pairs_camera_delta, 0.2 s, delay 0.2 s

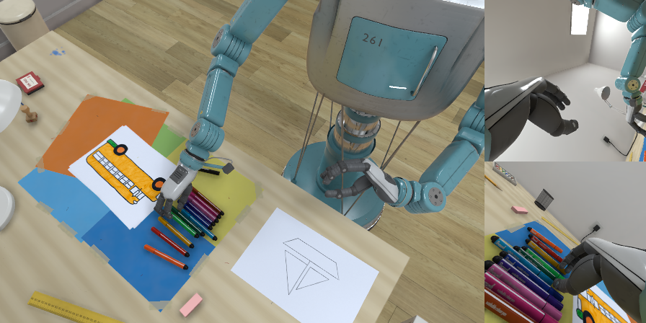R -180 128 932, -19 71 68, -64 43 -63, 24, tips 15 27 124, 21 66 125, 4 67 125. L 186 50 750, -95 28 10, 28 74 62, 34, tips 15 -22 124, 21 -71 125, 4 -71 125. Camera 875, -2 -54 -84

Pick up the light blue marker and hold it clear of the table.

R: position x=+23 y=+18 z=-13 rotation rx=-0.1 ry=+0.0 rz=+0.0 grip=-1 index index_x=+0 index_y=+0 index_z=+0 middle middle_x=+0 middle_y=+1 middle_z=+0 | L: position x=+0 y=+0 z=+0 rotation rx=+0.1 ry=+0.1 rz=-0.1 grip=+1 thumb thumb_x=+0 thumb_y=+0 thumb_z=+0 index index_x=+0 index_y=+0 index_z=+0
